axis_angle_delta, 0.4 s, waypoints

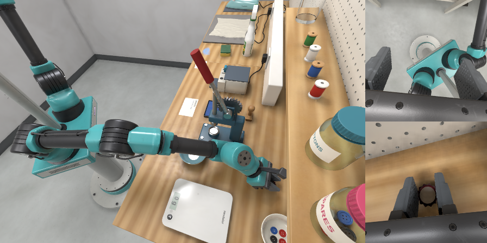R 881 -661 909, 59 -49 -65, -64 -77 0, 27. L 333 36 1442, 26 -33 -91, -67 -74 7, 94. Camera 586 -786 1572, 8 61 -79, 95 -28 -12

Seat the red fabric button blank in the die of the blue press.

right position: -1.6 1.5 4.8; rotation: 0.15 -0.82 -0.56 0.5; gripper: 0.0
